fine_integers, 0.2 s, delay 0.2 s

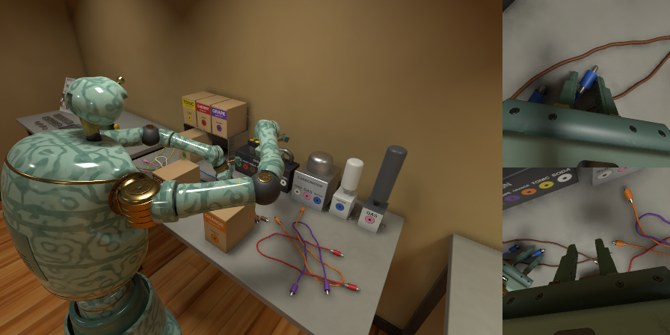R 625 -305 188, 25 -3 -97, -7 -100 1, 29. L 614 -116 22, 26 -41 -87, -85 -53 0, 27. Base. Camera -139 -745 732, 70 50 -51, 60 -80 4
62512,-30450,18754,30942,-1132,3943,2895,61435,-11573,2239,24706,-13760,6420,2651,0,0,0

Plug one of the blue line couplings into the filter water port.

62505,-30446,18764,30942,-1132,3943,2895,61283,-10958,5232,24438,-14122,6331,2951,-5,1,-1
